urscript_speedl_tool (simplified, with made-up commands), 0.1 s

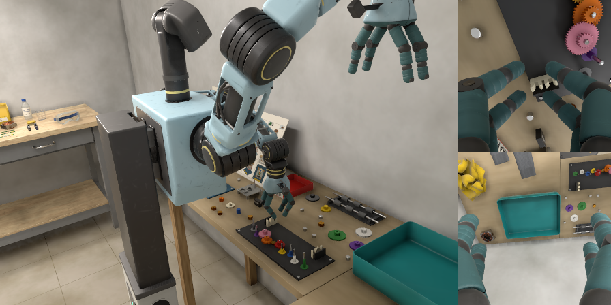R 282 137 723, 0 100 0, -45 0 89, 112, tips 19 -66 131, 19 66 131, -19 66 131, -19 -66 131. L 109 659 1125, 0 100 0, -97 0 -24, 20, tips 18 19 131, 19 -18 131, -19 -17 131, -19 17 131. Base. Camera 727, -3 36 93, 100 8 0

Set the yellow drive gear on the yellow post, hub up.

right: speedl(in_tool([0.000, 0.000, 0.000, 0.00, 0.00, 0.00]), a=5)
right: rq_move(0)
right: set_thumb([0.000, 0.000, 0.000])
right: set_index([0.000, 0.000, 0.000])
right: set_middle([0.000, 0.000, 0.000])
right: set_ring([0.000, 0.000, 0.000])
left: speedl(in_tool([-0.060, -0.208, 0.009, -0.03, 0.00, -0.39]), a=5)
left: rq_move(207)
left: set_thumb([0.000, 0.000, 0.000])
left: set_index([0.000, 0.000, 0.000])
left: set_middle([0.000, 0.000, 0.000])
left: set_ring([0.000, 0.000, 0.000])
set_base([0.000, 0.000, 0.00])
